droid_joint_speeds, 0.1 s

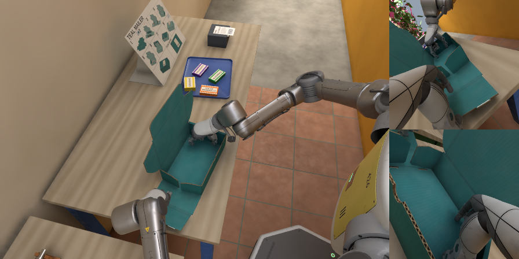R joints 39 43 -61 110 25 -64 43, 624 -130 18, 7 -10 -99, 86 50 1, 47, tips 11 6 134, 14 92 135, 7 47 79, -11 44 70. L joints 36 49 -40 104 84 -67 -39, 592 201 35, 0 -1 -100, -13 99 -1, 33, tips 14 -15 122, 17 -82 124, 6 -47 80, -11 -43 71. Torso joints 713. Base. Camera 283 445 957, 34 -52 -78, -86 -52 -3

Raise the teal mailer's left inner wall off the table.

[0.00, 0.00, 0.00, -0.01, 0.00, 0.00, 0.00, 0.54, 0.000, 0.000, 0.000, 0.000, 0.000, 0.000, 0.000, 0.000, 0.000, 0.000, 0.000, 0.000, 0.30, -0.08, -0.25, 0.08, -0.31, -0.31, 0.45, 0.82, 0.000, 0.000, 0.000, 0.000, 0.000, 0.000, 0.000, 0.000, 0.000, 0.000, 0.000, 0.000, 0.000, 0.000, 0.000, 0.00]
